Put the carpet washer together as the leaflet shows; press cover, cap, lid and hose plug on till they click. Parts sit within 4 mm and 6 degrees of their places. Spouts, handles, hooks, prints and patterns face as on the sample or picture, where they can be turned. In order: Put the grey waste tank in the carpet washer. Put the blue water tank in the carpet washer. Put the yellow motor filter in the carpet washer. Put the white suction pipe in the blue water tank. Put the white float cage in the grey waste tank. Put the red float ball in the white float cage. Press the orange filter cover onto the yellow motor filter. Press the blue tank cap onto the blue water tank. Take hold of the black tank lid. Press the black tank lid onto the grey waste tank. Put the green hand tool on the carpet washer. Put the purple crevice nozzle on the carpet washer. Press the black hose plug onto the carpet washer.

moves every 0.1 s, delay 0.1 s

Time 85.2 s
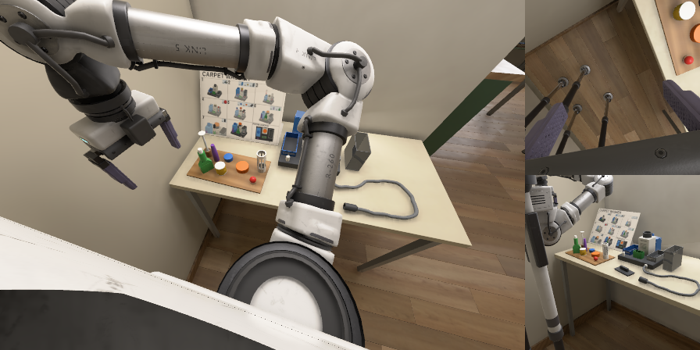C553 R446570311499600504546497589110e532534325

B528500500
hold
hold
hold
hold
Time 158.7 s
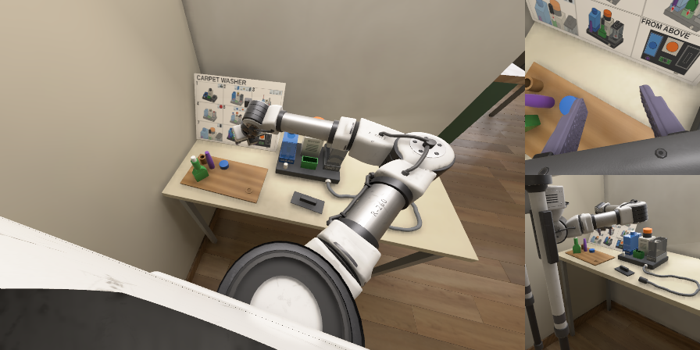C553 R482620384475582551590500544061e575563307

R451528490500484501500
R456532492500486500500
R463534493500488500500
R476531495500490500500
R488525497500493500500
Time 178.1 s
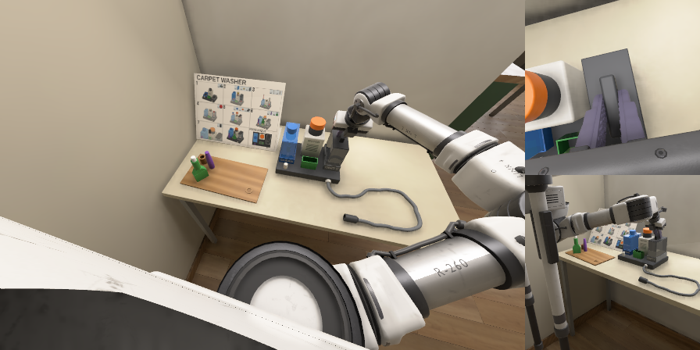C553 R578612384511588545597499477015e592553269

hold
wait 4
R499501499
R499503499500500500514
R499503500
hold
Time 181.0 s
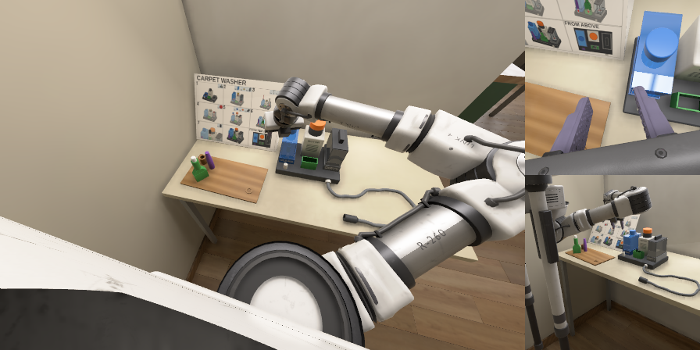C553 R512603375492586551599499517049e585547284

R440505491501486501500
R440505491502487501500
R440505491502487501500
R440505491501488501500
R440505492501489501500
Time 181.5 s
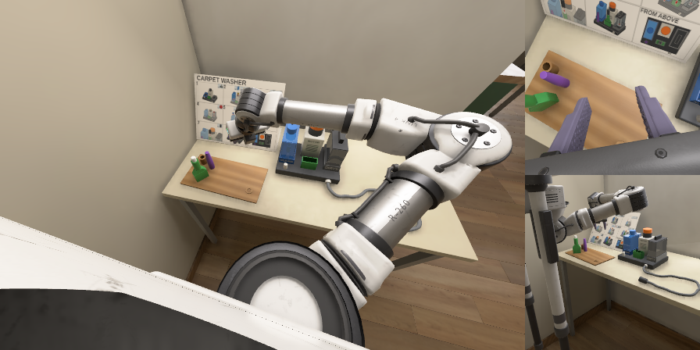C553 R481605370479584550592499540052e576548300

R440505491501490501503
R440504491501491501500
R441505491501492501500
R443508491501492501500
R448510492501493501500
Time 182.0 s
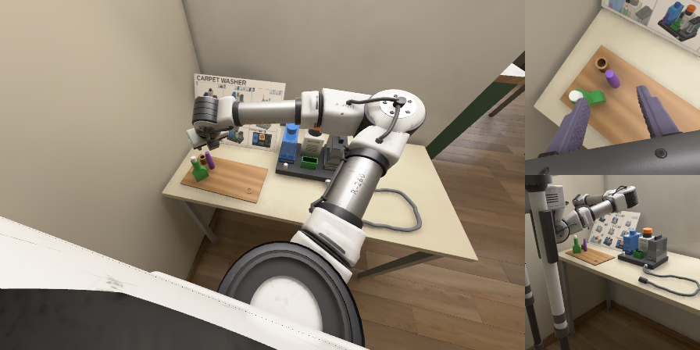C553 R448608365469583547583500555055e554549321

R461514494501495501500
R476515497501497501500
R489511498500498501500
hold
R500500500
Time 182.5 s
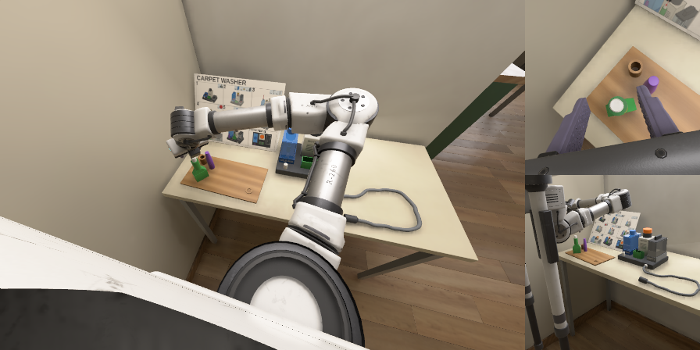C553 R436614363466582546580500560055e545553327

hold
R501502500
R501512500500498500500
R501523501500495500500
R501534501
R500538501e497520505
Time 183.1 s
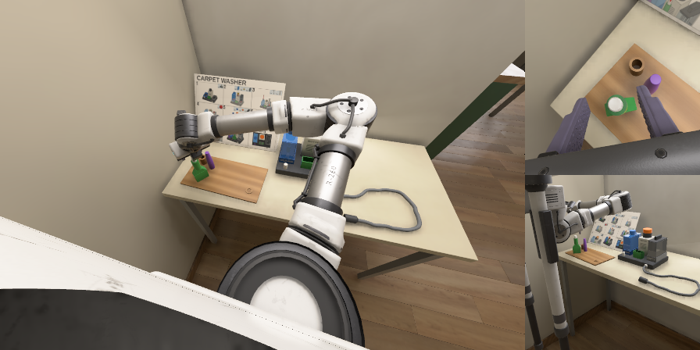C553 R436620364464582544577500563055e546558328

R500534500e498516504
R500525500
R500513500
hold
R500500500
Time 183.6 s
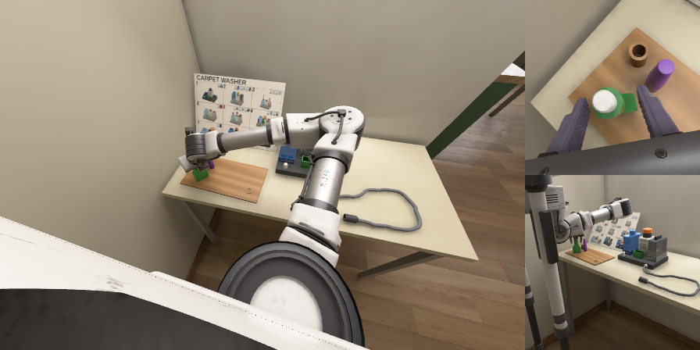C553 R436633364463582544577500563055e545563329

R501500500500500500468
hold
R500500500
hold
hold
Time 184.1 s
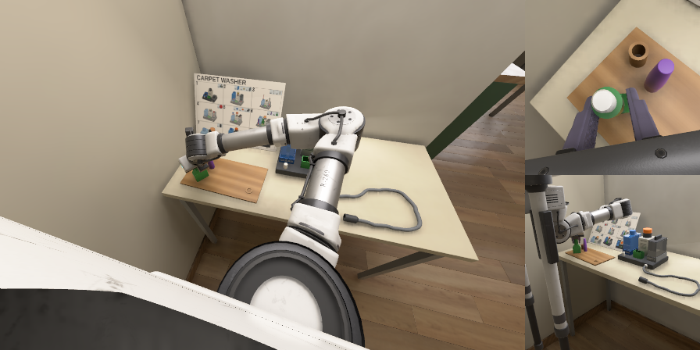C553 R436633364463582544577500564027e545563329

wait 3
R503494499
R507488498500501500500
R519485496500503500500
R532485493500505500500
R544484492500507500500
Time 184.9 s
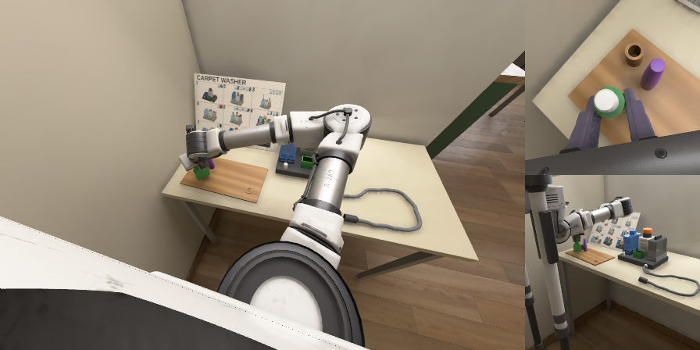C553 R441628363465582545579500561027e552560325

R550481492500508500500e539482469
R553481493500509499500
R554481494500510499500
R554481496500512500500
R554480498500513500500
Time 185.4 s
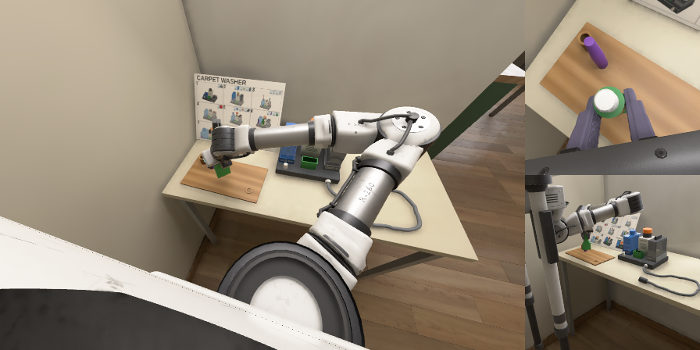C553 R465620359471582550587500550027e568553311

R554480499500513500500e528484456
R554480501500514500500
R555480503500515500500
R555480505500516500500
R555480507500516499500
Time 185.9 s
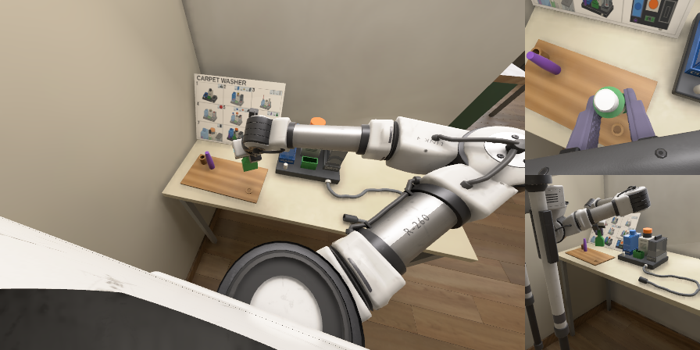C553 R496609359485582556597500525027e585546284

R554480508500515499500
R554480510500514500500e513511471
R554480511500514500500e512514475
R553481513500513500500
R552480514500512500500
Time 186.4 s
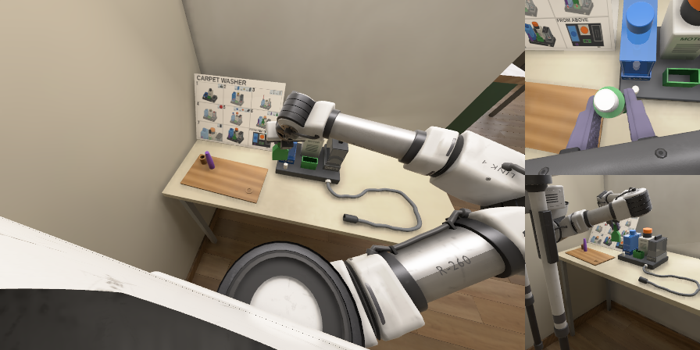C553 R521599363499582557600500501027e590548271

R550482516500510500500
R547487516500509500500
R540501515500508499500
R531517512500506499500
R521533509501505500500
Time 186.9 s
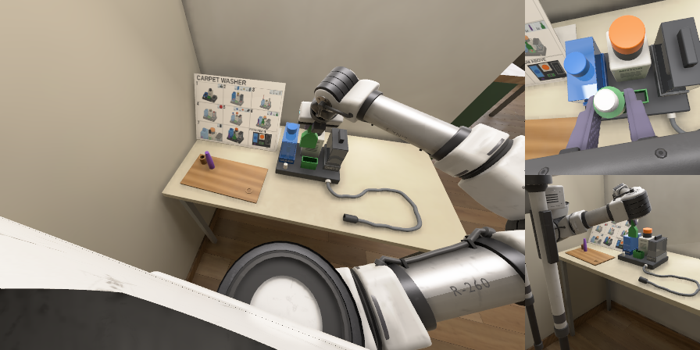C553 R545593371509582556599500484027e592548264

R514541505501504500500
R507537502500503500500
R502526501
R500514500
R500506500
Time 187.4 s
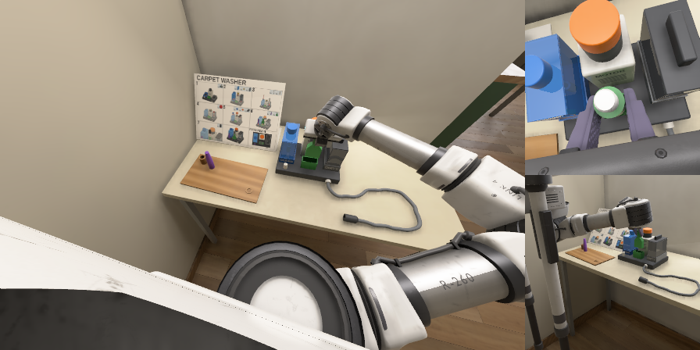C553 R552610374513582556597500478027e594557266

R500501500
R500500500
hold
hold
R499504500501500500500
R498508500
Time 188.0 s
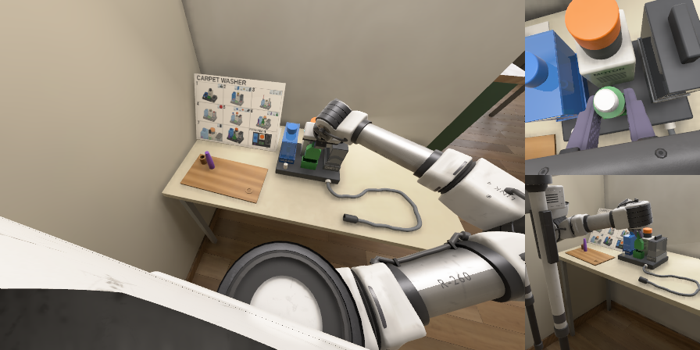C553 R552611374513582556597500478027e594557266

R498509500
R499508500500499501500
R500507500
R501509500500500500500
R500515500
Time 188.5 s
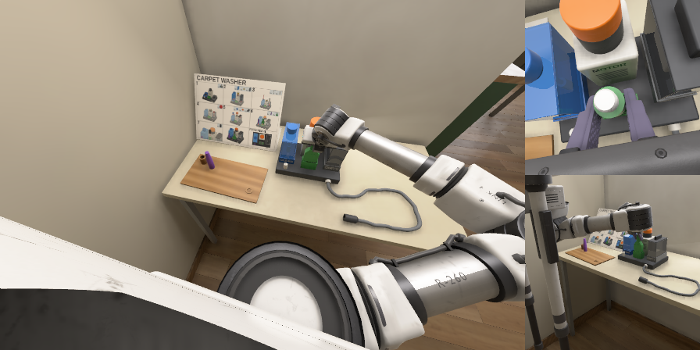C553 R552616374512582556598501478027e594560266

R500522500500501500500
R500523500500502500500
R500520500500502500500
R500512500
hold
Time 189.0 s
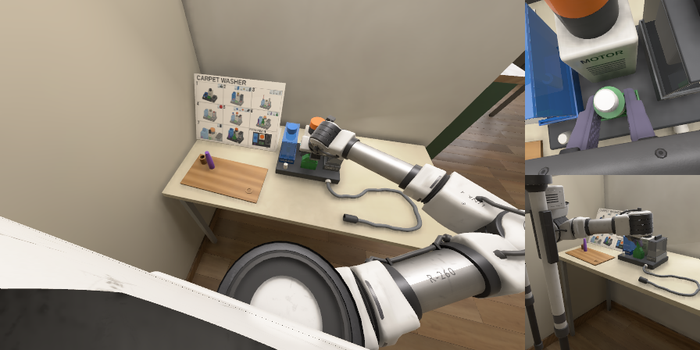C553 R552626374513582556597501476027e595566267

R500501499
hold
R500501500500500500514
R500501500
hold
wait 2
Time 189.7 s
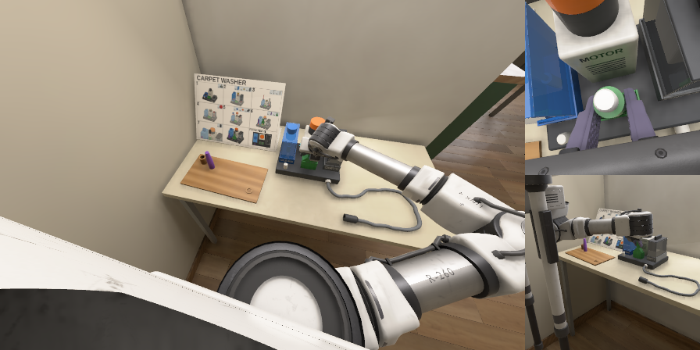C553 R552626374513581556597500476034e595566267

hold
hold
hold
R500488500
R500475500
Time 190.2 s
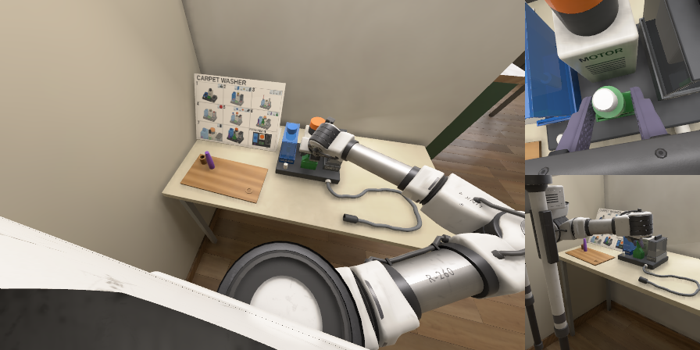C553 R551626374513582556597501476041e595565267

R499462500
R497457500
R488460500500498500500e494475503
R476470501500496500503
R459483502500494500500
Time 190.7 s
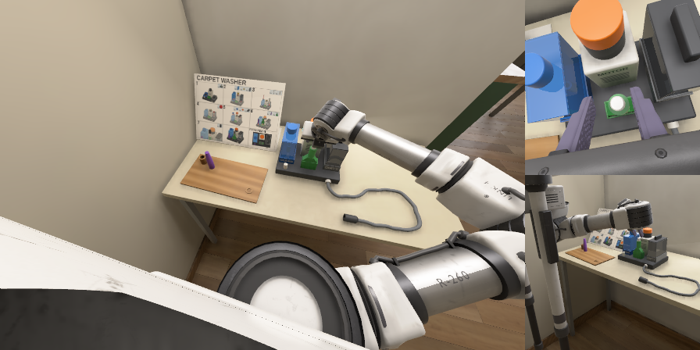C553 R550609374513581557597501477041e593556267

R447493503499493500504
R440501503499491500500
R439506503500490500505
R440509503500489500500
R440509503500488500500
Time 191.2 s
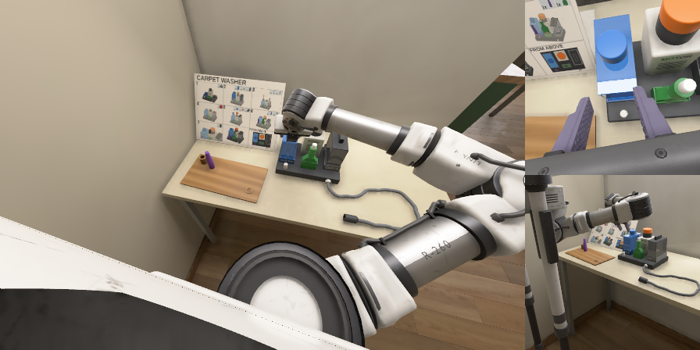C553 R524605375505582557600500490047e588552281

R440509502500487500500
R439508502500487500504
R439508502500487500500
R439509502500487501500e472502537
R440509502500487501500
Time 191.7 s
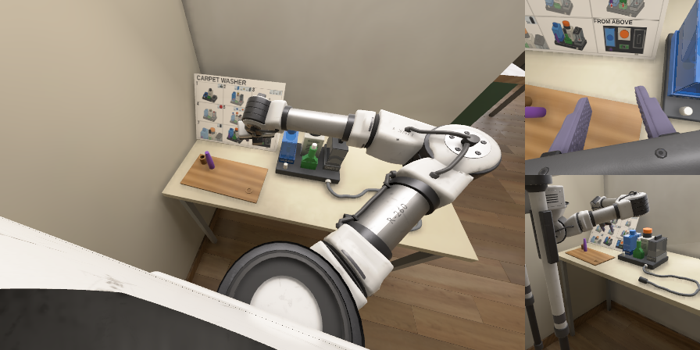C553 R493610376493582557599500512051e576554302

R440508502500488500500
R440508503500490500500
R441509502500491500500
R443512502500492500500
R448514502500493500500
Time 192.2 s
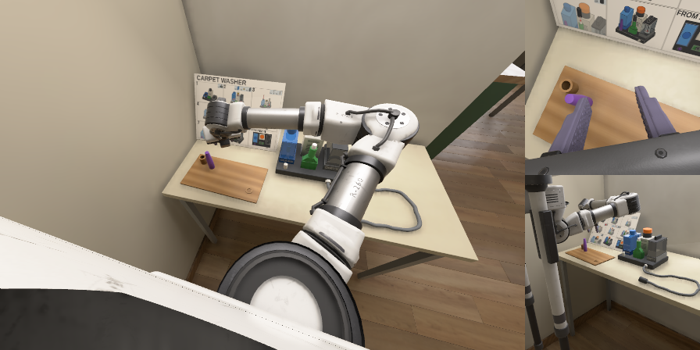C553 R462614377482582554595500532051e558556320

R461516501500494501500
R476516501501496501500
R490511500
R497504500
hold
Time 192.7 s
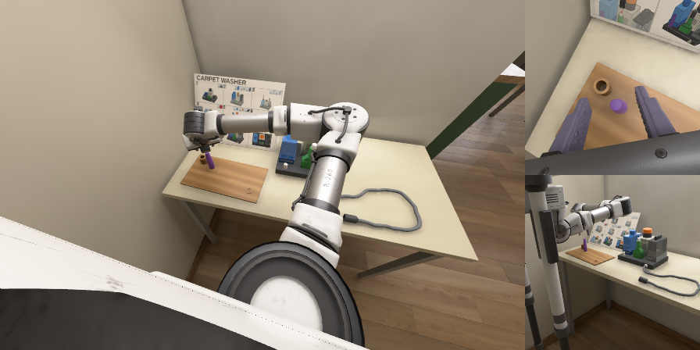C553 R444622378477582553592500540051e545561329

hold
R501514501
R501529501499500500500
R501543501
R500547501e496524504
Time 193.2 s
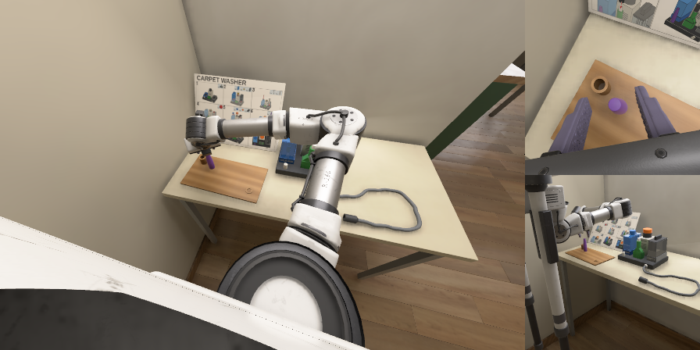C553 R444627378477582552592500540051e545564330

R500542500
R500530500
R501516500
hold
hold
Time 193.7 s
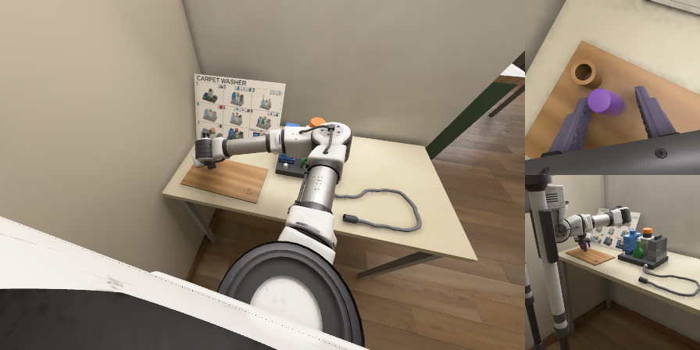C553 R444646378477582552592500540051e544575331

R500499500500500500471
hold
hold
hold
hold
hold
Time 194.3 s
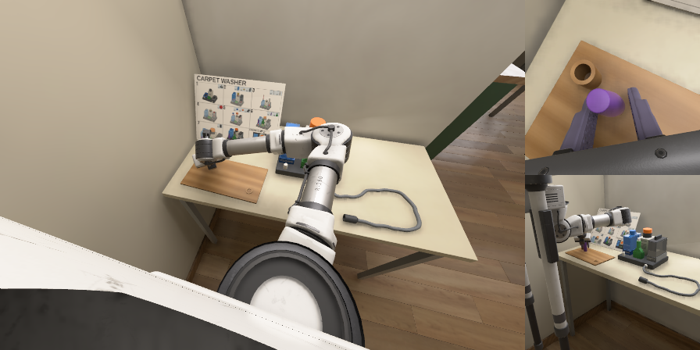C553 R444645378477582552592500540028e544575331

hold
hold
R502495498
R507489495
R520487489500502500500
R533489484500504500500
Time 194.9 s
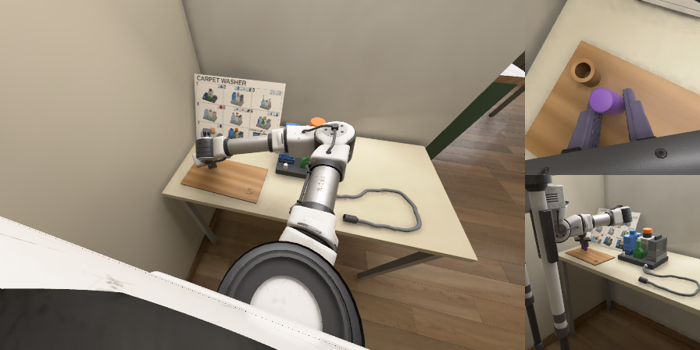C553 R446642377477582552592500540025e545573330

R544489481500506499500e537487478
R551488480500508499500e540484473
R555487481500509499500e542484468
R557486485499510500500e541485464
R558486489499511500500e538485461
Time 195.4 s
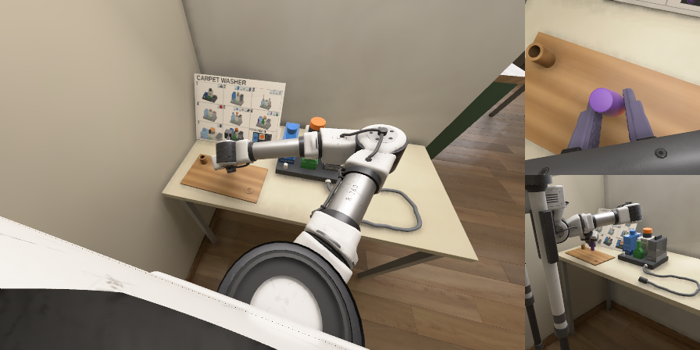C553 R471636367484582555596500528025e563567318

R558486493500512500500e534487460
R558486497500512499500e531486459
R558486501500512500500e529487457
R558487505500511500500e524487458
R558487508500510500500
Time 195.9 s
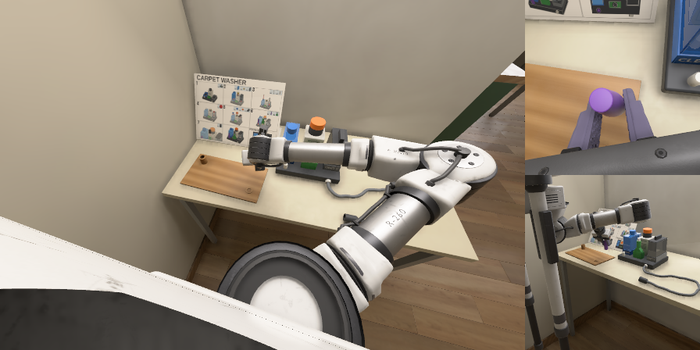C553 R501628365495582557600500508025e581560297

R556490512500508499500
R551494513500506500500
R537501512500505500500
R523506508500504500500
R511507504
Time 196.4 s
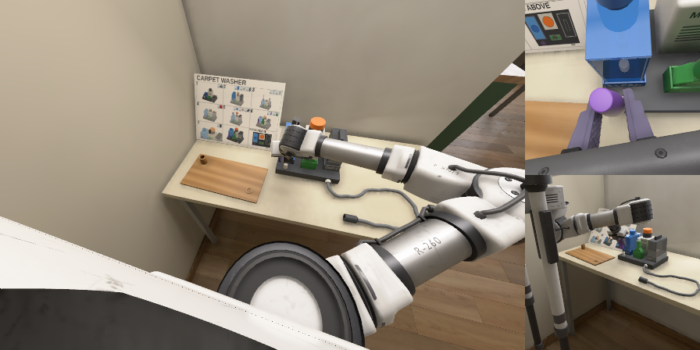C553 R525626371502582557600500495025e589557280

R505504502
hold
hold
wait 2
R500505500
R500510501
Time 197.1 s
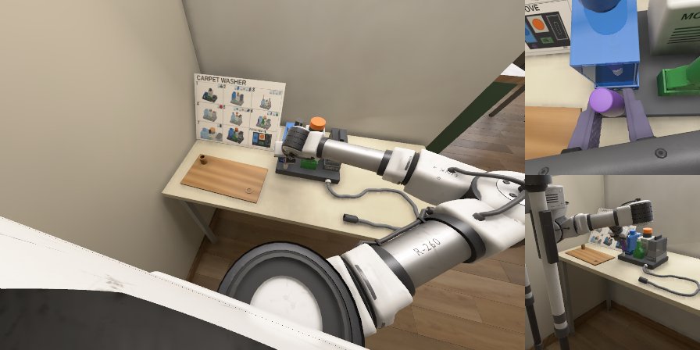C553 R527627372503582557600500494025e590558280

R500511501
R500509500
R500507500
R500508500
R500511500
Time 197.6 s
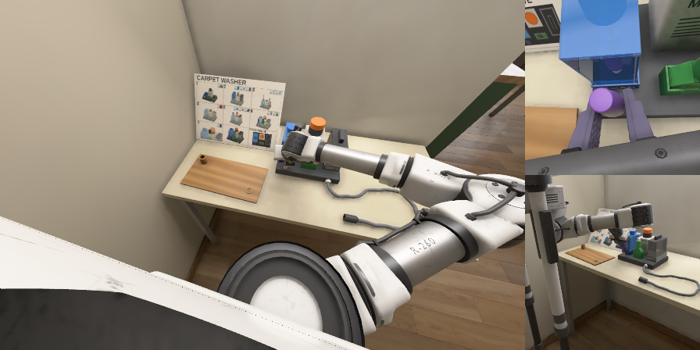C553 R527632372503582557600500494025e590561280

R500513500e499504503
R500512500e499504503
R500510500
R500506500
hold
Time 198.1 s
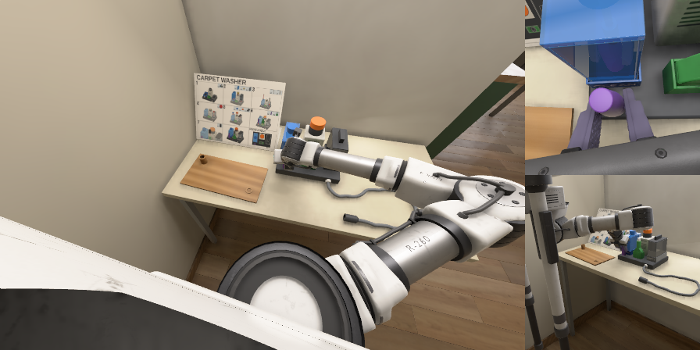C553 R527637372503582557600500494025e590564282

hold
R500501500500500500513
hold
hold
hold
hold
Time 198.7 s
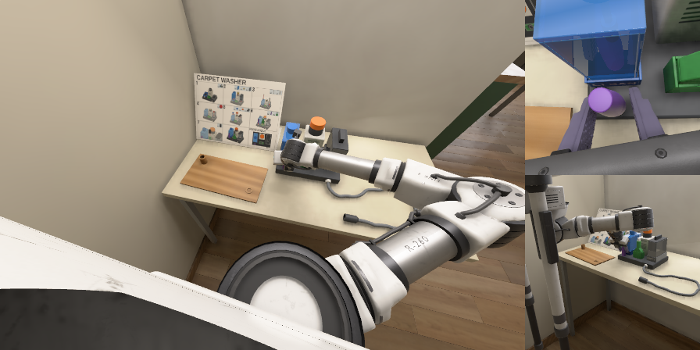C553 R527638372503582557600500494038e590564282

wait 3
R500488500
R500475500
R500462500
R500457500
R502462498499502500500
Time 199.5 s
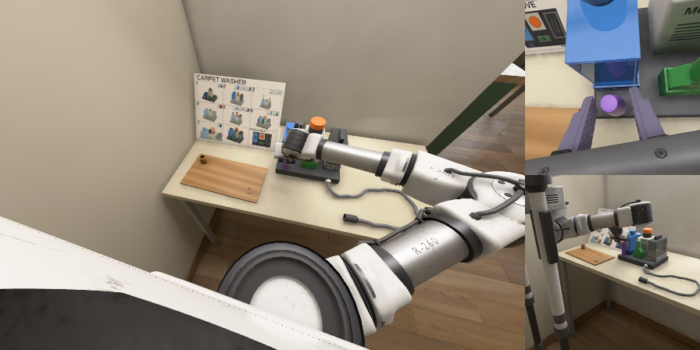C553 R527627372503582557600500494038e590559280

R505472495497504500500e497477493
R514484488495507500500e499481489
R523493480493511501503
R530501474491515502500
R532504472489516503505
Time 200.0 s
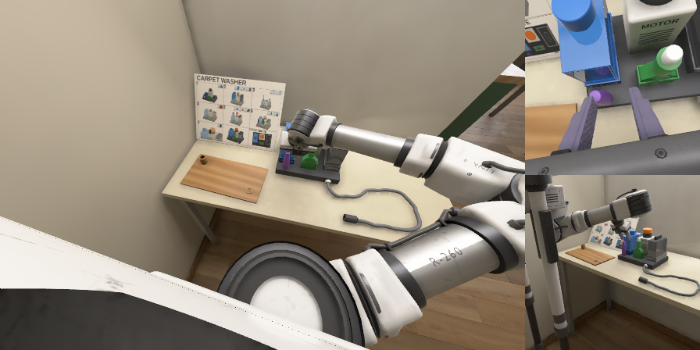C553 R534617366509586549598500482038e590549274

R530506473489517503500
R528506475489517503500
R525507477490517504500
R523506478490517505503
R521506479490517506500
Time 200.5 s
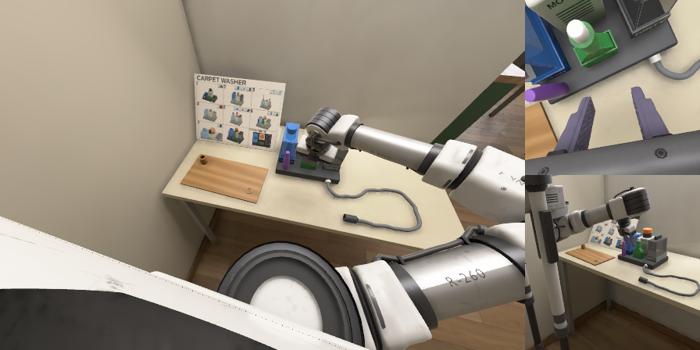C553 R548620353515595529589500454046e591547265

R520505480490517506500
R519505482491517506500
R518505482492517507503
R517505482492517508500
R516504482492517508500
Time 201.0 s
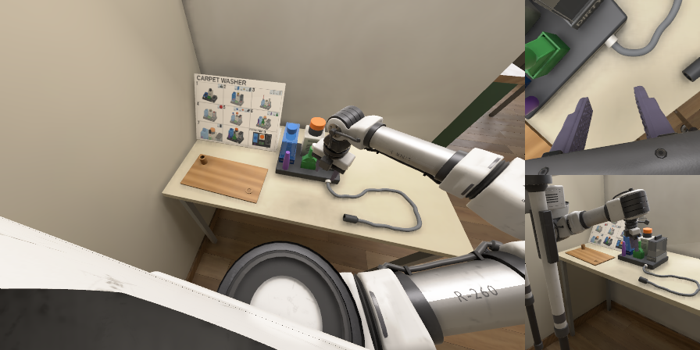C553 R558622343509599509571500429049e592548259

R517504483493517508500
R516504484494517509500
R516504484494517509500
R516503484494517510503
R517504483495517510500
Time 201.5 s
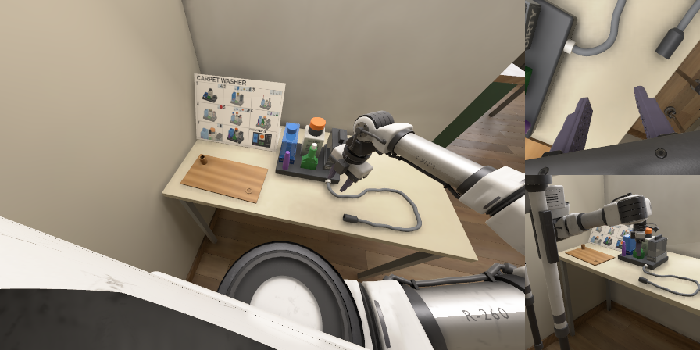C553 R566624334495600497546500411049e594551251

R517504483496517510504
R518504483497516510500
R518504483497516511500
R520505482498517511500
R521506482499517511500
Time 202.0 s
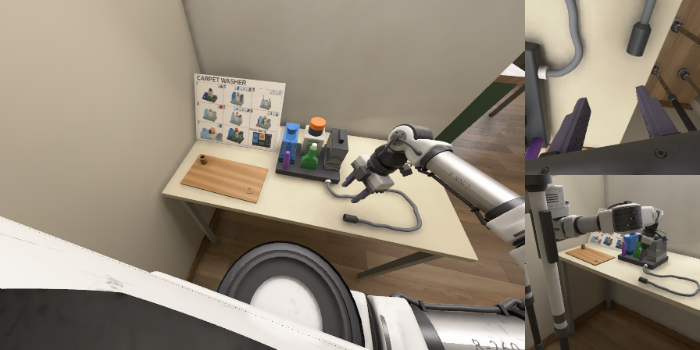C553 R575626325474597495518500402053e595556240

R523508480499517510500
R524512479500517511500
R524517480500516510500
R522521482501515510500
R515522488501512508500
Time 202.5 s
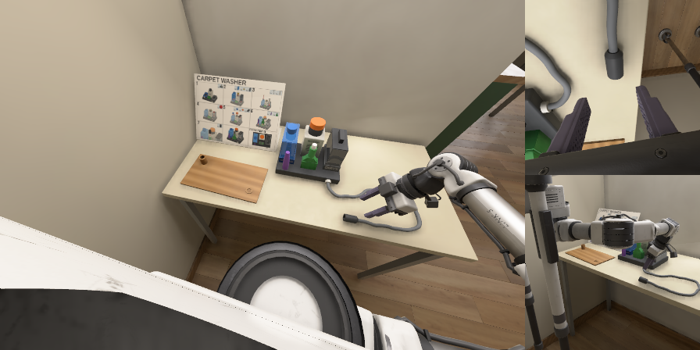C553 R588634314455589506485500401053e594567224

R508520494501509505500
R503512498500505502500
hold
hold
R500500500
R499501501
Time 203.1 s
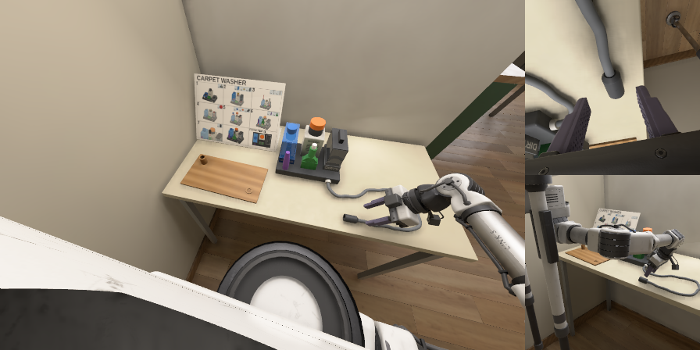C553 R590639313452587511477499403053e593571221

R493507502
R485514503501499500500
R480521503
R481524503
R486523503
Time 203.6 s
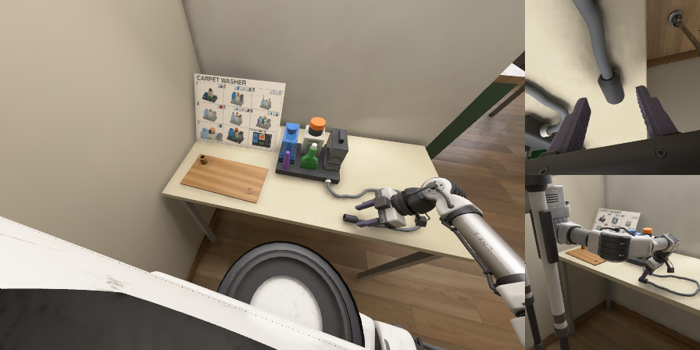C553 R584646314452587511478500403053e593573221

R492519502
R497510501
hold
R500500500
R500500500500500500462
hold
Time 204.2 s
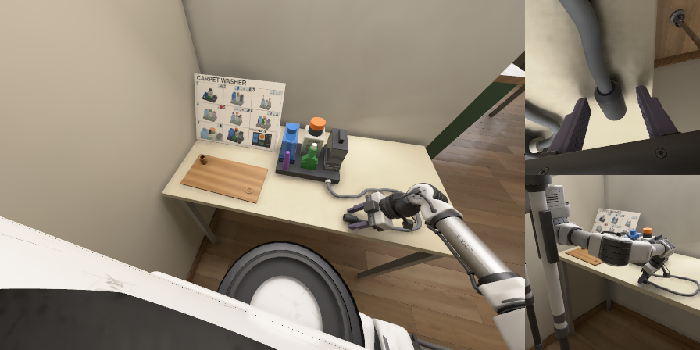C553 R581652314452587511478500403053e593577222

hold
hold
hold
hold
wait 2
R500492500499498499500e500499500
